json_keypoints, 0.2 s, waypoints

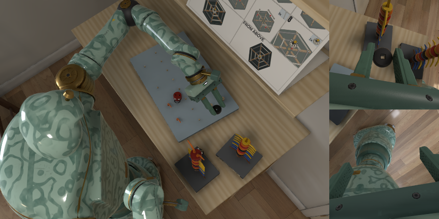R 282 -159 293, 0 0 -100, 0 -100 0, 110. L 511 130 274, 41 -59 -70, -82 -57 0, 31. Base. Camera 399 -243 1187, -6 40 -92, 99 -10 -11
{"right": {"points": [281.7, -158.7, 412.7, 281.6, -94.1, 292.5, 281.7, -224.1, 292.9]}, "left": {"points": [462.7, 200.7, 358.7, 490.4, 115.8, 274.6, 532.3, 145.0, 274.4]}, "base": [0.0, 0.0, 0.000]}

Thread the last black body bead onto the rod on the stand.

{"right": {"points": [281.4, -159.3, 412.9, 281.4, -94.3, 292.9, 281.3, -224.3, 293.0]}, "left": {"points": [497.7, 149.9, 367.0, 530.7, 66.8, 284.3, 564.6, 90.5, 284.3]}, "base": [0.1, -0.8, 0.000]}
